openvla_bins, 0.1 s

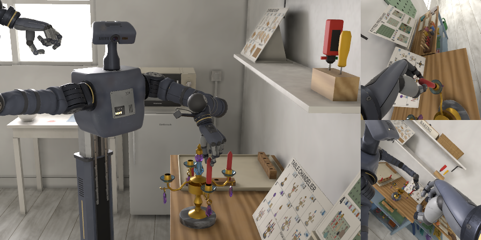R -427 -221 1331, 31 88 35, 90 -39 18, 13, tips 18 27 107, 18 67 108, 6 43 74, -10 40 66, -22 39 60. L 106 150 1464, -2 96 28, -56 -24 80, 6, tips 16 -32 124, 15 -61 125, 6 -45 63, -10 -43 56, -22 -42 51. Base. Camera 829, 1 -96 -26

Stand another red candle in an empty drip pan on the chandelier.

128 128 128 128 128 128 35 128 128 128 128 128 128 128 128 128 128 128 128 128 128 128 128 128 128 128 128 128 0 128 128 128 128 128 128 128 128 128 128 128 128 128 128 128 128 128 128
